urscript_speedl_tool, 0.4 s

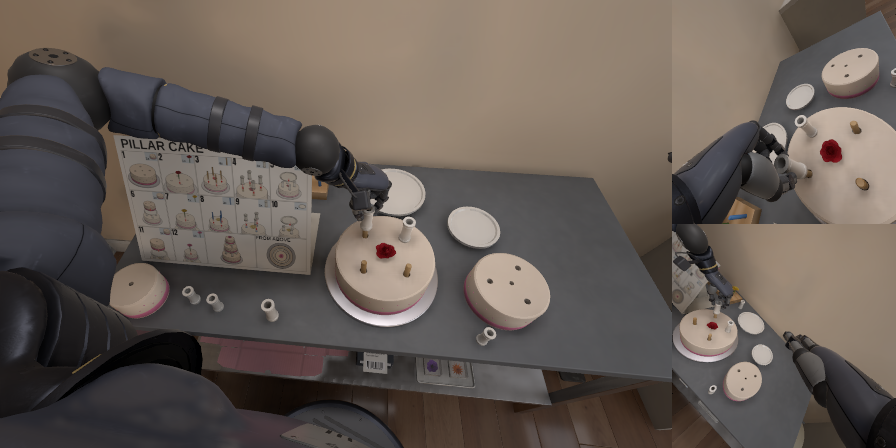R 405 250 172, -1 100 1, -16 -1 99, 29, tips 55 104 74, 27 143 97, 4 154 102, -18 145 98, -40 123 85. L 67 494 404, 0 100 0, -86 0 -50, 11, tips 15 -28 124, 15 -63 125, 6 -45 62, -10 -43 56, -22 -42 51. Base. Head 25 53. Camera 664, 0 80 60, 100 0 0

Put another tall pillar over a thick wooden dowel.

speedl(in_tool([0.000, 0.000, 0.000, 0.00, 0.00, 0.00]), a=5) # right
rq_move(175) # right
set_thumb([0.000, 0.000, 0.000]) # right
set_index([0.000, 0.000, 0.000]) # right
set_middle([0.000, 0.000, 0.000]) # right
set_ring([0.000, 0.000, 0.000]) # right
set_little([0.000, 0.000, 0.000]) # right
speedl(in_tool([0.000, 0.000, 0.067, 0.00, 0.00, 0.00]), a=5) # left
rq_move(255) # left
set_thumb([0.000, 0.000, 0.000]) # left
set_index([0.000, 0.000, 0.000]) # left
set_middle([0.000, 0.000, 0.000]) # left
set_ring([0.000, 0.000, 0.000]) # left
set_little([0.000, 0.000, 0.000]) # left
set_base([0.000, 0.000, 0.000])
set_head([0.00, 0.00])
